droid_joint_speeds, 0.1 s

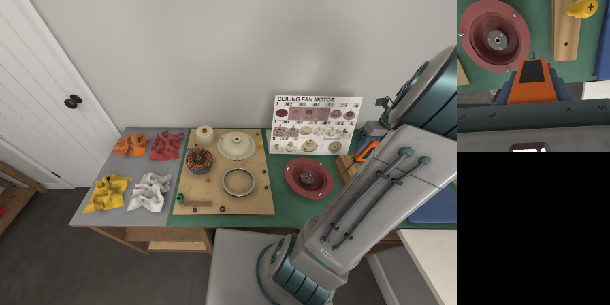R joints 29 17 -10 101 3 62 -44, 436 -283 260, 0 0 -100, 7 -100 0, 42. Torso joints 530. Base. Camera 0 158 717, 64 7 -77, 10 -99 0

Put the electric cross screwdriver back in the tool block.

[0.28, 0.35, -0.06, -0.51, 0.08, 0.17, -0.35, 0.71, 0.000, 0.000, 0.000, 0.00]
